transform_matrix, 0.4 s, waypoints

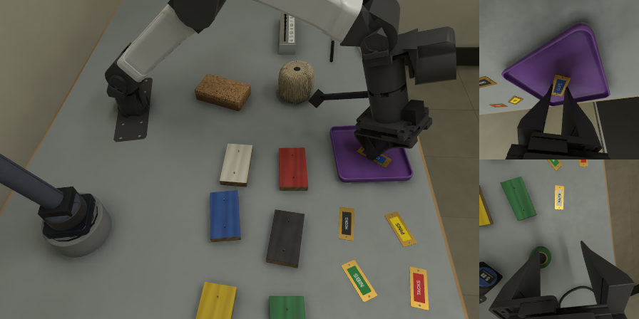R 355 -322 113, 27 20 -94, 95 -24 22, 75. L 533 92 18, 26 -29 -92, 74 67 0, 23. Camera 287 -311 549, 0 62 -79, 99 -8 -7
right matrix: 0.184 0.946 0.266 0.355 0.950 -0.240 0.199 -0.322 0.252 0.216 -0.943 0.113; gripper: 0.075
left matrix: -0.615 0.744 0.262 0.533 0.685 0.669 -0.289 0.092 -0.390 0.001 -0.921 0.018; gripper: 0.023

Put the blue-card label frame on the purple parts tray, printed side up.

left matrix: -0.615 0.741 0.271 0.535 0.678 0.672 -0.299 0.092 -0.403 0.000 -0.915 0.018; gripper: 0.038
